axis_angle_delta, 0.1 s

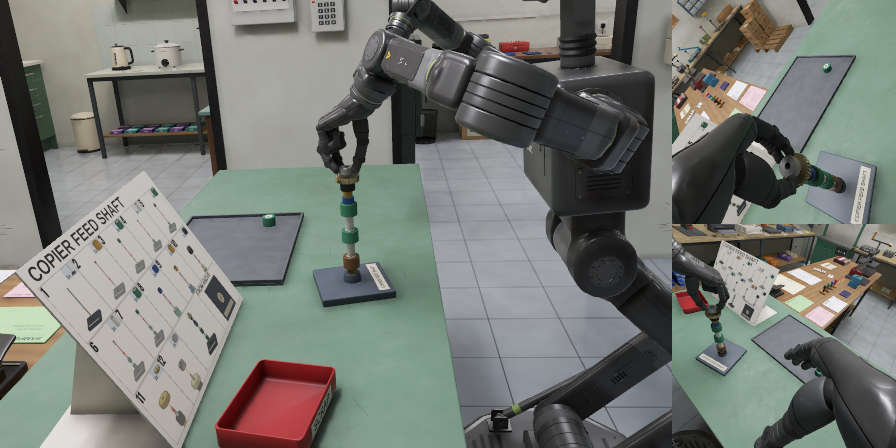R 375 -193 338, -16 39 -91, 92 39 0, 96, tips 15 -12 123, 21 106 124, 4 106 125, -13 107 122, -28 104 102. L 451 130 247, 0 0 -100, -88 47 0, 21, tips 14 -29 124, 24 -65 126, 6 -65 125, -10 -42 56, -22 -41 51. Base. Camera 364 1199 540, 10 -93 -35, -99 -8 -6

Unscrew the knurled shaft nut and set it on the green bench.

right position: 0.0 0.0 0.0
left position: 0.0 -0.1 0.0; rotation: 0.00 0.00 1.00 27.5; gripper: 0.6; thumb: 0.2 -1.3 -0.4; index: -0.2 0.8 -0.2; middle: 0.0 0.6 -0.2; ring: -0.1 -0.1 0.0; little: 0.0 -0.1 0.0
base: 0.0 0.0 0.0
